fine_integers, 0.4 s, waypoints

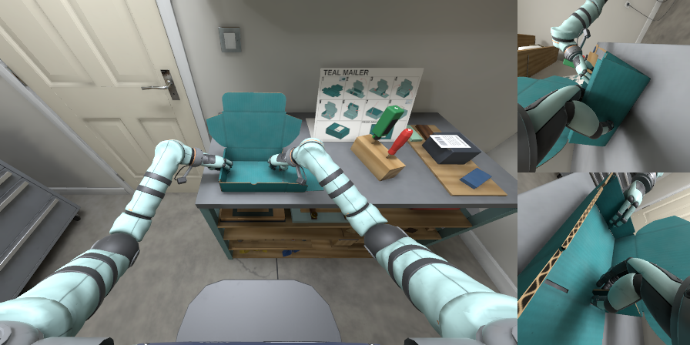R 563 -75 20, 33 -10 -94, 36 93 3, 16, tips 12 25 104, 18 53 105, 4 54 105. L 548 134 30, 36 -20 -91, -2 97 -22, 9, tips 10 -31 103, 18 -51 105, 3 -53 105. Base. Head 0 46. Camera 118 0 544, 63 0 -78, 0 -100 0
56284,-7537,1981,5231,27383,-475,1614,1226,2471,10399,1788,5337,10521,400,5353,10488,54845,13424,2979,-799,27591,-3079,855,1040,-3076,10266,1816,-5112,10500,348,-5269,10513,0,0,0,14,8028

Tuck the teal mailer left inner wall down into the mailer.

56279,-7547,1973,5232,27385,-474,1596,1212,2471,10396,1778,5319,10457,441,5333,10484,54855,13454,2605,-788,27594,-3081,0,1045,-3356,10195,1797,-4670,10407,346,-5071,10415,1,1,-1,29,8028
